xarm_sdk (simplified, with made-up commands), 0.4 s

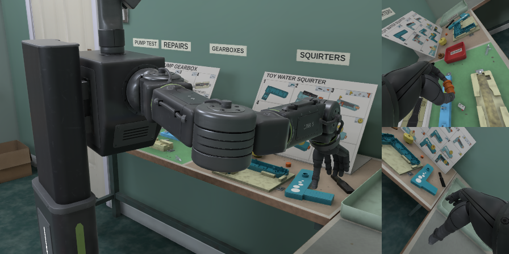R 378 -427 938, 0 0 -100, 97 26 0, 81, tips 13 -10 103, 18 89 104, 3 90 105, -11 90 102, -24 88 86. L 434 343 888, -9 -8 -99, -64 77 -1, 17, tips 12 -19 104, 13 -59 105, 5 -38 52, -8 -35 47, -18 -35 42. Base. Camera -367 -953 1323, 55 79 -29, 82 -57 -1
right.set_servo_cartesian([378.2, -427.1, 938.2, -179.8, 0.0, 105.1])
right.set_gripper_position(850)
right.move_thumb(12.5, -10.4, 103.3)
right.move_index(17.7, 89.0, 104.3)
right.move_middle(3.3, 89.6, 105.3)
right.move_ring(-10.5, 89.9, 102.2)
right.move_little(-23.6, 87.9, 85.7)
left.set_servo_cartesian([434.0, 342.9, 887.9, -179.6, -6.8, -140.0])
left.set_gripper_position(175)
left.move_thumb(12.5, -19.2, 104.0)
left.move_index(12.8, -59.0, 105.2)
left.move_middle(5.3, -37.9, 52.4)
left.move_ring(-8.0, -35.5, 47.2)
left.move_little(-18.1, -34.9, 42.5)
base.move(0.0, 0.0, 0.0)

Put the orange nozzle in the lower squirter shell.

right.set_servo_cartesian([378.3, -426.9, 938.3, -179.8, 0.0, 105.0])
left.set_servo_cartesian([458.9, 221.1, 888.2, -179.2, -5.1, -146.6])
left.set_gripper_position(18)
left.move_thumb(12.9, -29.2, 102.1)
left.move_index(14.1, -48.3, 102.9)
left.move_middle(5.4, -37.9, 52.4)
left.move_ring(-8.1, -34.8, 48.1)
left.move_little(-17.8, -34.9, 42.3)
base.move(0.1, -0.1, 0.0)
